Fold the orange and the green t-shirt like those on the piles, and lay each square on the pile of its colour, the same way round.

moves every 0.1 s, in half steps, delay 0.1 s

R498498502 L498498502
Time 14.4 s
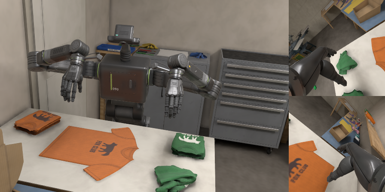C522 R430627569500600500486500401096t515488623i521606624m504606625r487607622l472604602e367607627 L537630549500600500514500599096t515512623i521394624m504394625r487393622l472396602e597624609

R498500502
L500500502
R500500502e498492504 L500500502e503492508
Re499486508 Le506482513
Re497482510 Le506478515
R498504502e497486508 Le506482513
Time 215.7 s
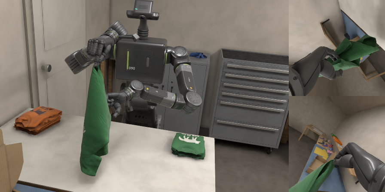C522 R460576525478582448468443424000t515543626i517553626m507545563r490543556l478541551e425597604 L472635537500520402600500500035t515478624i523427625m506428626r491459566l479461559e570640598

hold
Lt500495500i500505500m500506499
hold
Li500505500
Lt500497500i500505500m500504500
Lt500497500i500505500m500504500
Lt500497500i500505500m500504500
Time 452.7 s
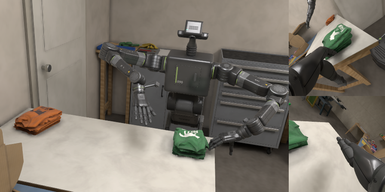C522 R511665590503599487521486403028t556604574i527644597m504650606r483645597l460623585e455600678 L615699583479598503597521486096t515512623i521396625m504394626r488393622l472396602e696634630

hold
L499498502
hold
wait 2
L497498503
L494498501
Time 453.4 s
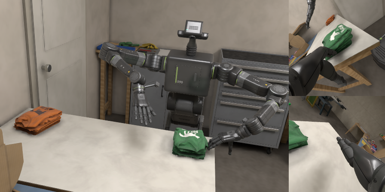C522 R511665590503599487521486403028t556604574i527644597m504650606r483645597l460623585e455600678 L614699583479598503597521486096t515512623i521396625m504394626r488393622l472396602e696634630

L492498502
L492496502500500498500
L493496504
L493496504
L493498504
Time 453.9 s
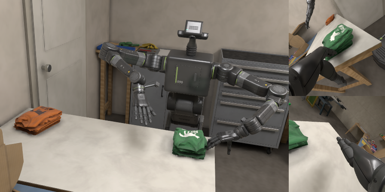C522 R511665590503599487521486403028t556604574i527644597m504650606r483645597l460623585e455600678 L613699583480598502597520486096t515512623i521396625m504394626r488393622l472396602e695634629

L492498502
Le497494495
hold
Lm499499499
hold
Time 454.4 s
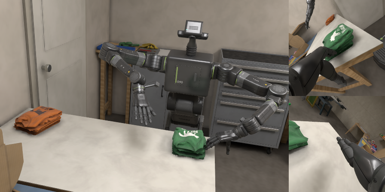C522 R511665590503599487521486403028t556604574i527644597m504650606r483645597l460623585e455600678 L611699583480598503597520486096t515512623i521396625m504394625r488393622l472396602e695633629

hold
Lm500499500
hold
Lm500499500
hold
L500498502m500499500
L513496501
L526496498502500500500m500499500
L542492494
L550484494500498500500m500501500
L556470493
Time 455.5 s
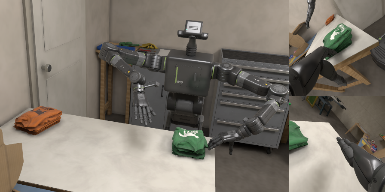C522 R511665590503599487521486403028t556604574i527644597m504650606r483645597l460623585e455600678 L617698583480598503597520486096t515512623i521396625m504393625r488393622l472396602e696633630

L552458494500496498500
L546448493501496496500
L540440495501496496500
L534436496499496494500
L530434497499496494500
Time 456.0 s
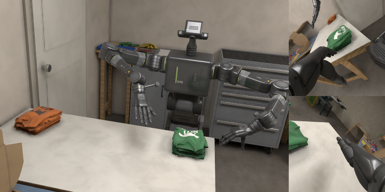C522 R511665590503599487521486403028t556604574i527644597m504650606r483645597l460623585e455600678 L630688581482598503598519489096t515512623i521396625m504394625r488393622l472396602e702629637

L526432498501496494500e512472516
L524430498501496496500
L520428497499494496500
L516430498499494494500
L510436500501496494500
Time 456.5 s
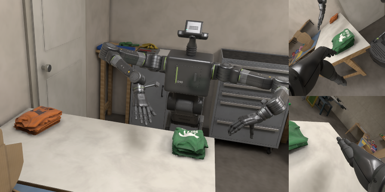C522 R511665590503599487521486403028t556604574i527644597m504650606r483645597l460623585e455600678 L637670579486599501599514494096t515512623i521396625m504394625r488393622l472396602e705623641

L507444503501496496500
L502456501
L500468502500498498500
L500482502
hold
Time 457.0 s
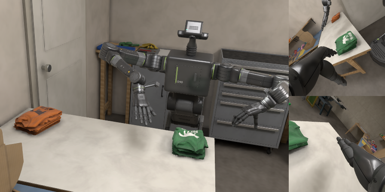C522 R511665590503599487521486403028t556604574i527644597m504650606r483645597l460623585e455600678 L639658579489599501599511497096t515512623i521396625m504394625r488393622l472396602e705621641

L499496502
hold
R499498502
hold
hold
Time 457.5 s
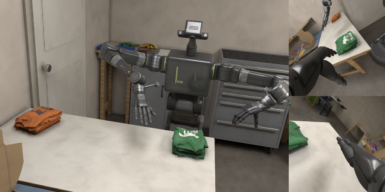C522 R511665590503599487521486403028t556604574i527644597m504650606r483645597l460623585e455600678 L639657579489599501599511497096t515512623i521396625m504394625r488393622l472396602e705621641

hold
hold
hold
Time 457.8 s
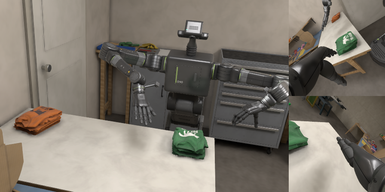C522 R511665590503599487521486403028t556604574i527644597m504650606r483645597l460623585e455600678 L639657579489599501599511497096t515512623i521396625m504394625r488393622l472396602e705621641

hold
hold
hold
hold
hold
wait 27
done
